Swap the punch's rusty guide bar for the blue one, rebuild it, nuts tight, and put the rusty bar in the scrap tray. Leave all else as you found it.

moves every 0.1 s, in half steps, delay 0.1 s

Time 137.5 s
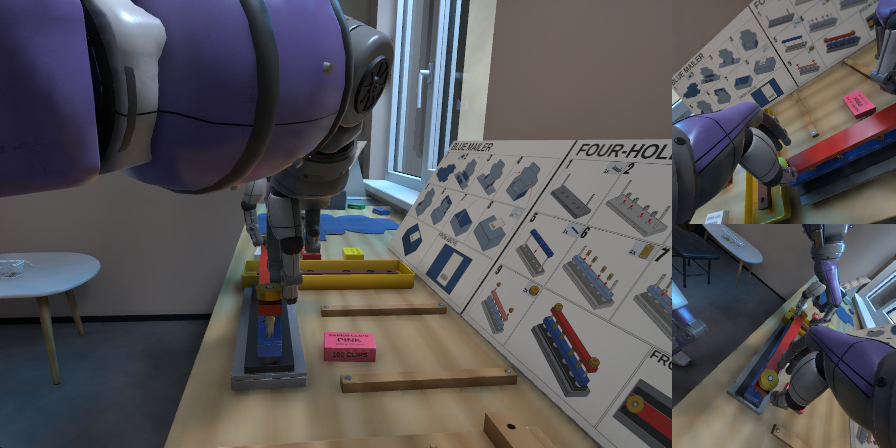C511 R488533357500600500477500597034t515523625i523572625m506572625r490540566e458496275 L479533409499600500403500477034t515478625i524429626m506429625r490460566e430491473

L491500509
hold
R500500500
hold
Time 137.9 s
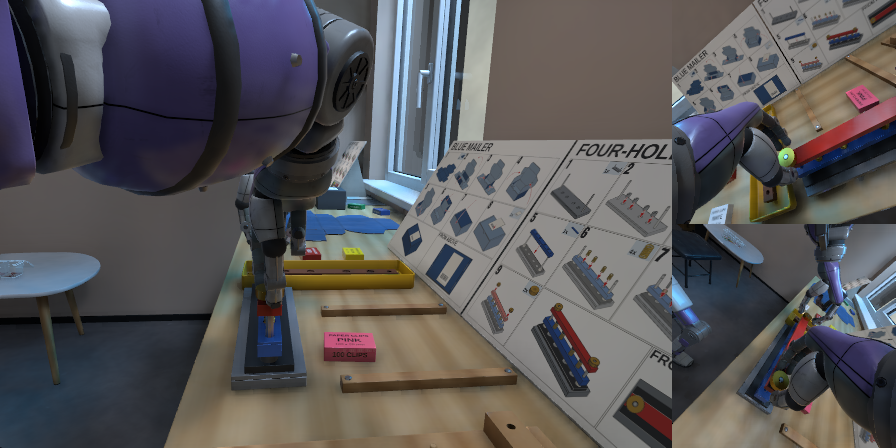C511 R486534355500600500477500597034t515523625i523572625m506572625r490540566e455496272 L477533411500600500403500477034t515478625i524429626m506429625r490460566e426490477

R499500498500506500500 L500500500500506500500
R500500500500510500500 L500500500500510500500
R500500500500514500500 L498500501500514500500
R500500500500514500500 L498500501500514500500
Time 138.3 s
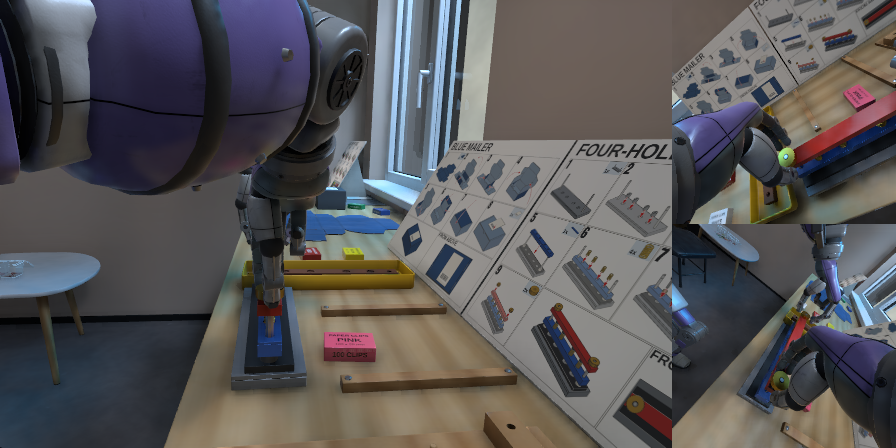C511 R485533355500600500483500599034t515523625i523572625m506572625r490540566e454496271 L476533411500600500401500483034t515478625i524429626m506429625r490460566e424490478

hold
hold
hold
Rt500506500i500495500m500494500 Lt500494500i500507500m500506500
Rt500511500i500489500m500489500 Lt500488500i500512500m500511500
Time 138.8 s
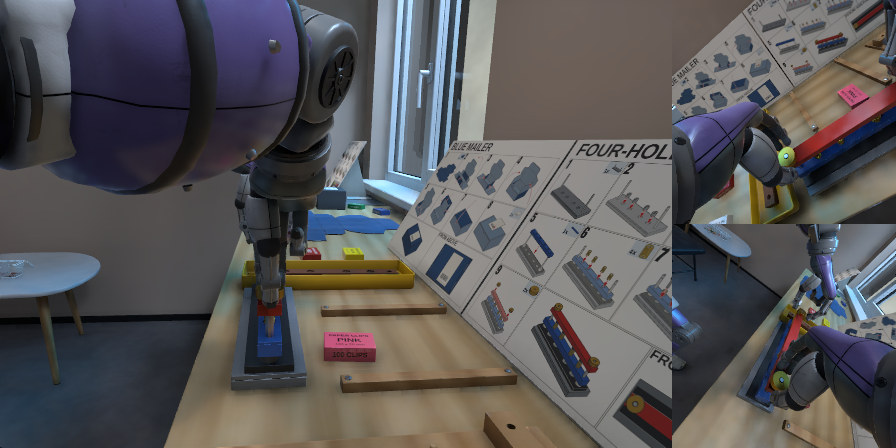C511 R485533355500600500487500599034t515523625i523571625m506572625r490540566e454496270 L476533411500600500401500487034t515478625i524429626m506429625r490460566e424490478

Rt500503500i500496500m500497500 Lt501494499i500503499m500503499
Rt501509497i500497499m500498498r500500499 Lt502484495i499507497m500507497r500500498
Rt502521492i499493497m500493496r500500497 Lt503472489i498513495m499511494r500500497
Rt504533486i498486495m499487494 Lt504467486i498518494m499515494
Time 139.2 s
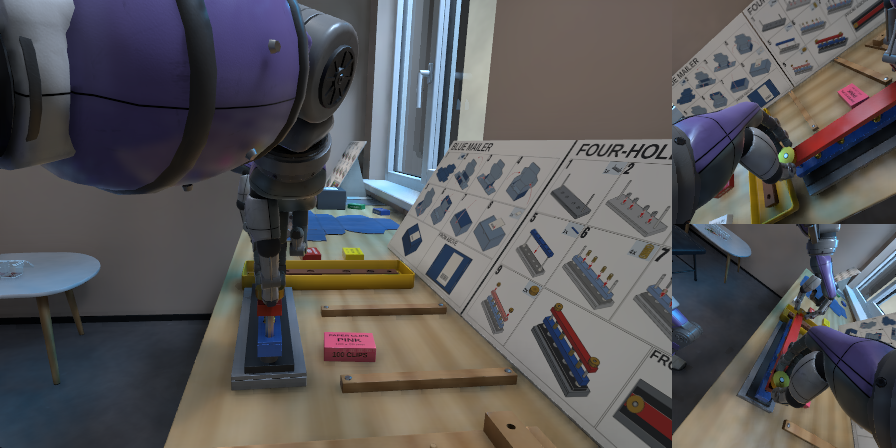C511 R485533355500600500487500599022t515528624i524565625m506565624r490540565e453496270 L476534411500600500401500486020t515470624i524435625m506436624r490460565e424490478

R498500501500512500500i498486495m499487494r500500497 L502500499499512498500r500500497
R499500503500532500500t505532486i498484494m499486494r500500497 L502500499499532498500t505468486r500500497
R499498503500546500500 L502498499500546500500t505467486
R501498502502552499500i498485495r500500497 L502498499500552500500r500500497e464486526
